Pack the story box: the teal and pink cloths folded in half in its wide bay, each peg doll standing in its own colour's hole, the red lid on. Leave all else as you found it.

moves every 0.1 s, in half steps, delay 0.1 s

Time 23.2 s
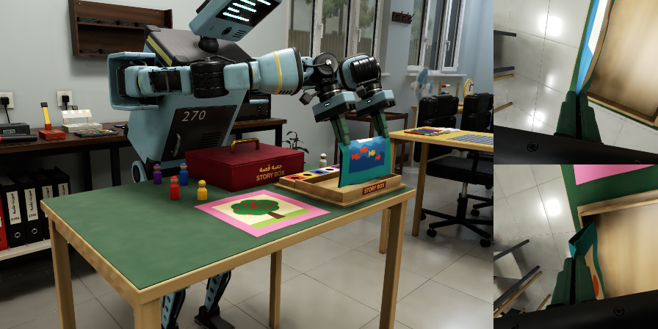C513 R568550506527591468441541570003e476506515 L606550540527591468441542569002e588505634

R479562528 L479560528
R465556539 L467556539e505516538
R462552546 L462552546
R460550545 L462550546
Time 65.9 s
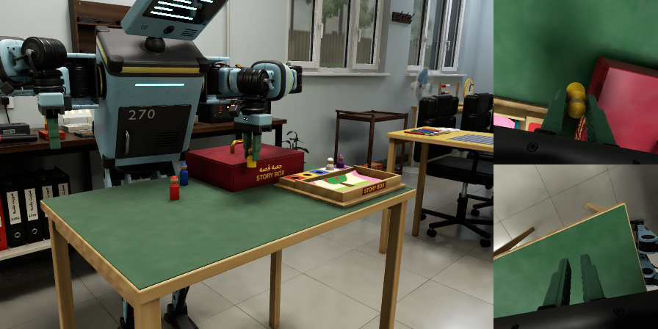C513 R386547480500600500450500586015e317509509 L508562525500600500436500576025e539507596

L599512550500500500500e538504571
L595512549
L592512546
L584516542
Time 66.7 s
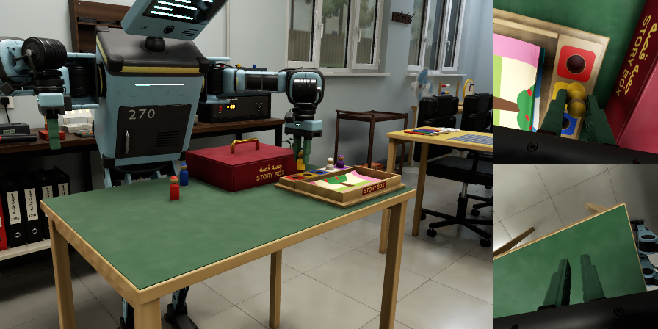C513 R386547480500600500450500586015e317509509 L545568544500600500436500576025e550510622

hold
hold
hold
L500510500
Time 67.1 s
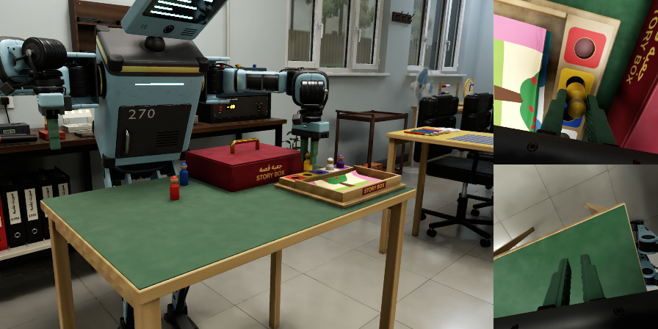C513 R386547480500600500450500586015e317509509 L550569546500600500436500576025e551510624

L500520500
L500526500
L500526500
L500528500
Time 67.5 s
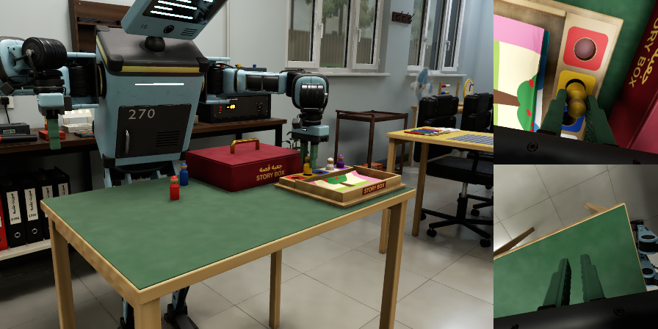C513 R386547480500600500450500586015e317509509 L550573546500600500436500576025e551512624

L500528500
L500516500
hold
hold
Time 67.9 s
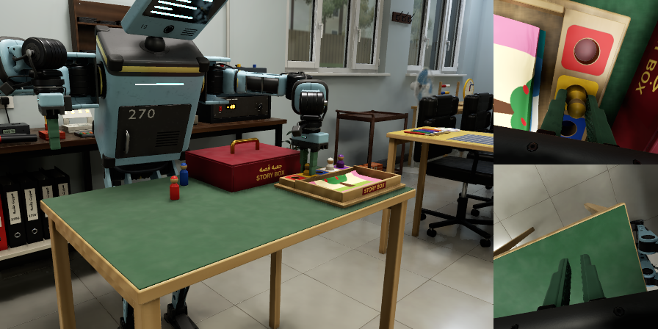C513 R386547480500600500450500586015e317509509 L550578546500600500436500576025e550514623

L500500500500500500515
hold
hold
hold
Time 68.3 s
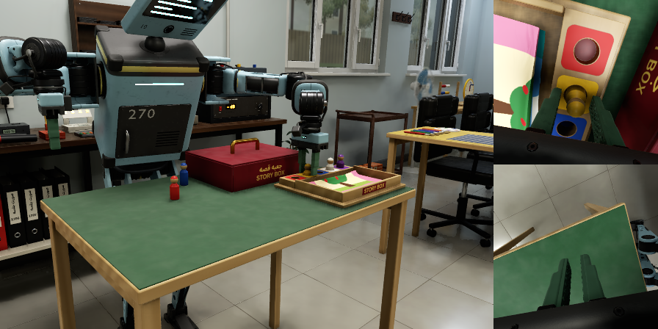C513 R386547480500600500450500586015e317509509 L550578546500600500436500576040e550514623

hold
hold
L500466500
L495432497
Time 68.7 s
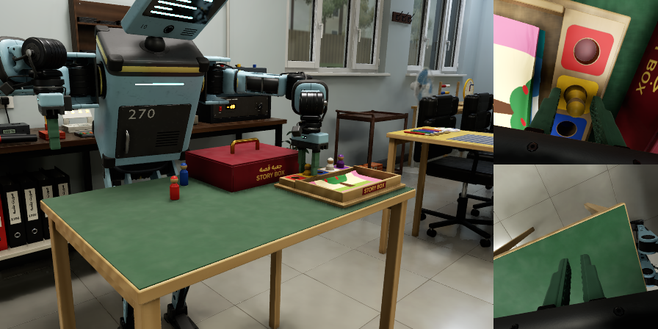C513 R386547480500600500450500586015e317509509 L550578546500600500436500576040e550514623

L472418489e499462489
L445430480
L421452470
L408476462
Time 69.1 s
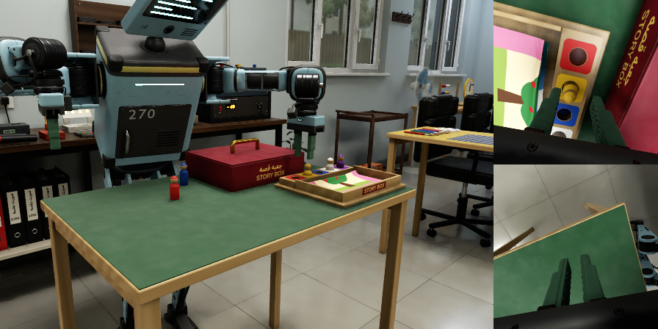C513 R386547480500600500450500586015e317509509 L544563544500600500436500576040e550508622

L401488460501502502500e479492443
L400492462501502502503e476492440
L400496462e474494442
L401498460e468494438
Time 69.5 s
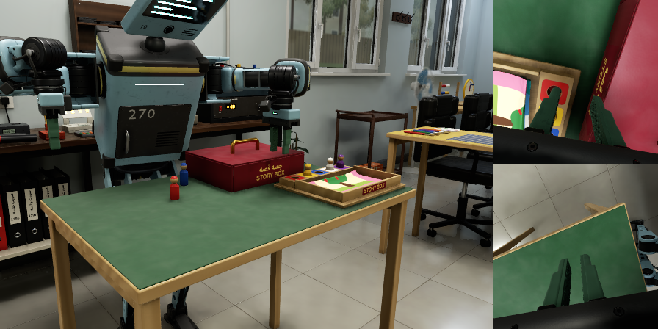C513 R386547480500600500450500586015e317509509 L526559537500600500436500577040e546506610

L401498460
L401500460
L401502460
L401500460
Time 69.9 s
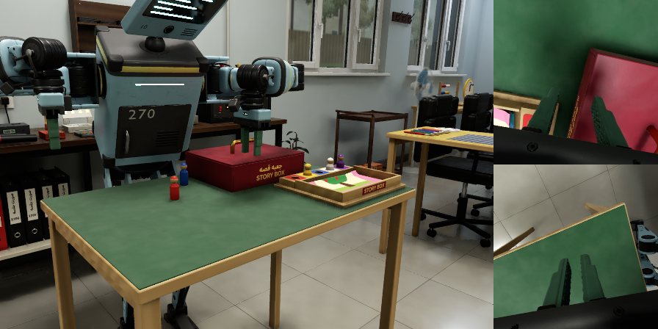C513 R386547480500600500450500586015e317509509 L502559528500600501436499577043e538505596

L400502462e445496439
L402504463e439492439
L403508461
L401512460
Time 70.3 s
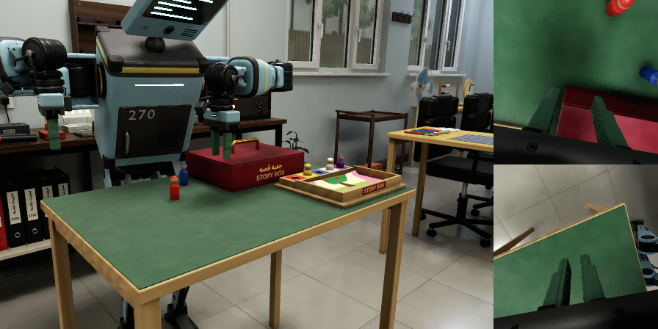C513 R386547480500600500450499586015e317509509 L480559519500600501436499577043e526505582

L402518463
L404518463
L418518467
L436514476e441504471
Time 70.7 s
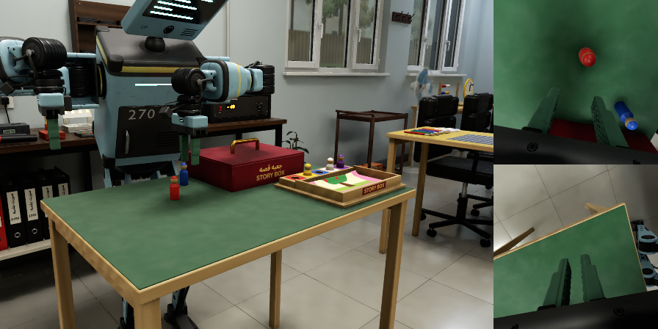C513 R386547480500600500450500586015e317509509 L459563511499600501436499577043e510507570

L464508487
L489502495
hold
hold
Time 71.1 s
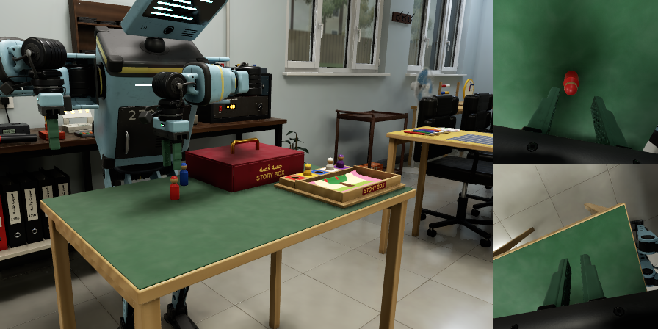C513 R386547480500600500450500586015e317509509 L450565508500600500436499577043e501508566

hold
hold
L504532499
L507566498500498498500
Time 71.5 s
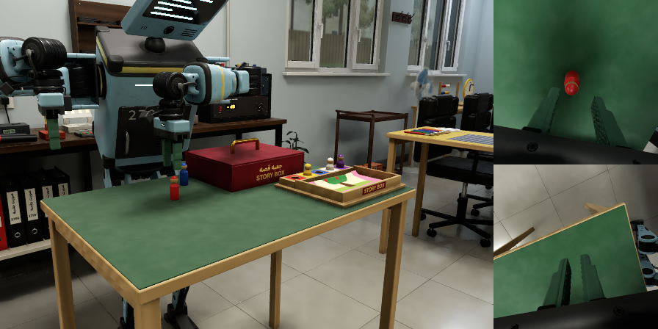C513 R386547480500600500450500586015e317509509 L451565507499600500436500577043e502508566

L506578500
L502564500
L500538500
L500514500
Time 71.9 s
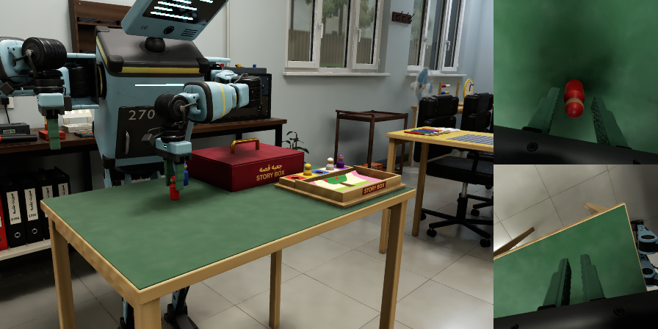C513 R386547480500600500450500586015e317509509 L452580507500600501435500576043e501516566

hold
L500500500500500500475
hold
hold
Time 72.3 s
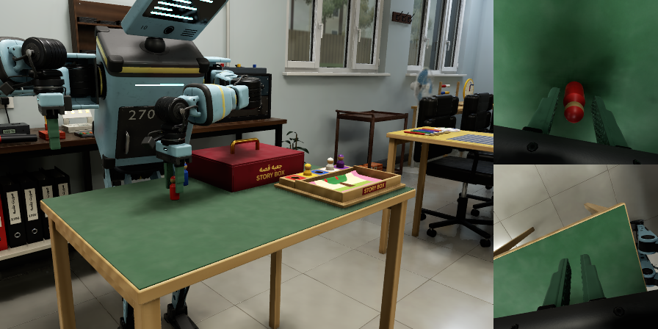C513 R386547480500600500450500586015e317509509 L452580507500600500436500576035e501517567

hold
hold
hold
L520470501500500500492e517476506
L543442503e534460513
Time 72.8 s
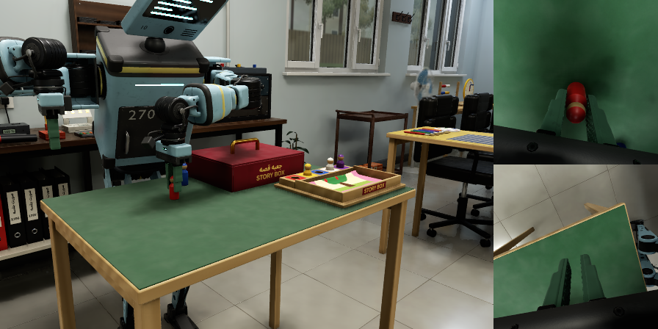C513 R386547480500600500450500586015e317509509 L452580507500600501436500577025e501517566

L571434506
L591448509
L604462512
L609476517500500500500e571484547
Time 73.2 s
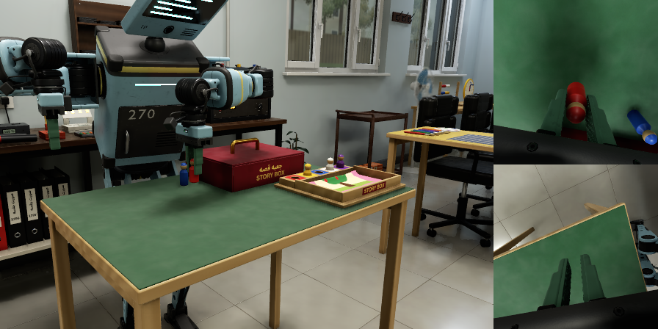C513 R386547480500600500450500586015e317509509 L468567509500600500435500576025e511510571

L610488522e568488550
L609494526e563494553
L608498529e560498556
L609500536e559500560
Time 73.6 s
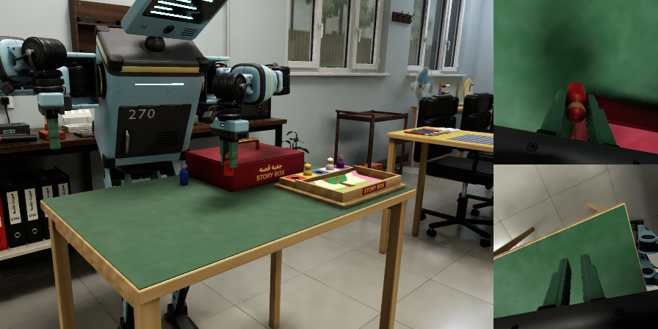C513 R386547480500600500450500586015e317509509 L492565514500600500436500576025e525507581

L608502540e556500564
L605498543
L601500548
L598502552
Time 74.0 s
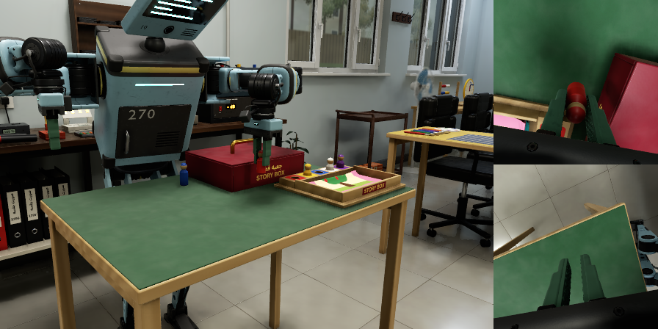C513 R386547480500600500450500586015e317509509 L515565522500600500435500576025e537508595

L590510552e537502565
L582516550e531502564
L567518544e524506551
L553516536e518506544
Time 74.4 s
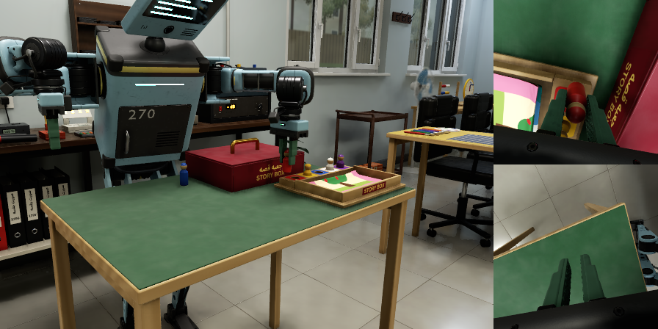C513 R386547480500600500450500586015e317509509 L534567533500600500436500576025e545508609

L530510522
L511502507
hold
hold
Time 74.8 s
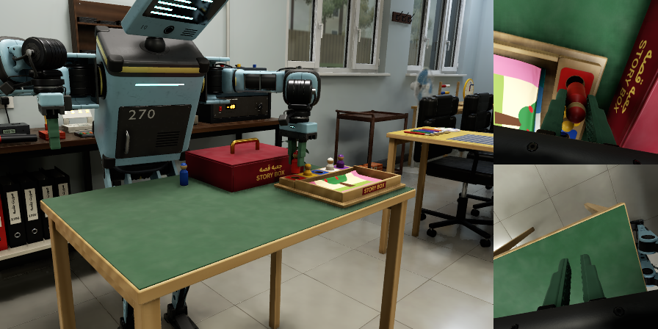C513 R386547480500600500450500586015e317509509 L539569537500600500436500576025e548509614

L500510498498500500500
L502520499
L502526500
L500526500
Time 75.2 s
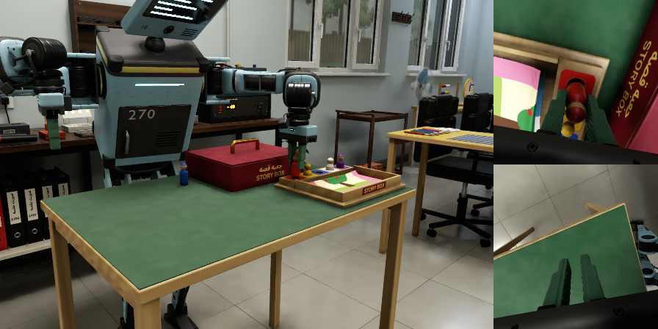C513 R386547480500600500450500586015e317509509 L539572537500600499436501577025e548510614

L500528500
L500530500
L500516500
hold
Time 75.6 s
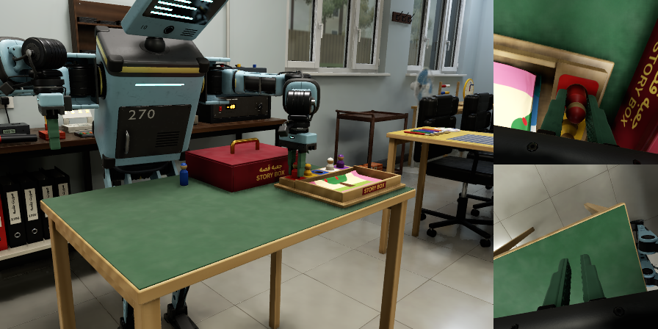C513 R386547480500600500450500586015e317509509 L539577537500600499436501577025e548513614

hold
L500500500500500500515
hold
hold
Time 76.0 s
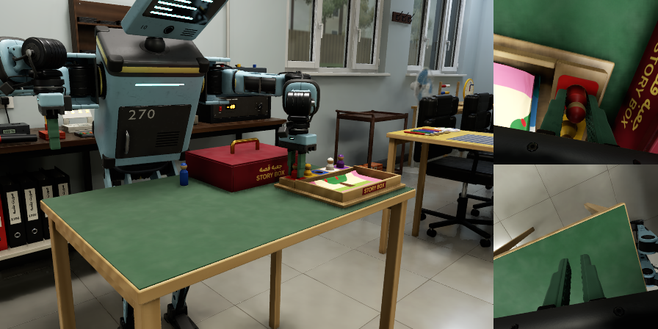C513 R386547480500600500450500586015e317509509 L539577537500600499436501576032e548513614

hold
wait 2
L500466500
L498430500
L487412501e501460502
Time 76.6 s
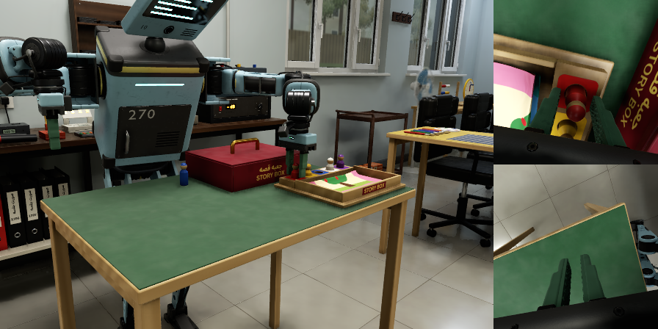C513 R386547480500600500450500586015e317509509 L539575537500600499436501577040e548513614

L468416502e499458498
L437442505e497470495
L410474506e495486488
L397496507e491494479
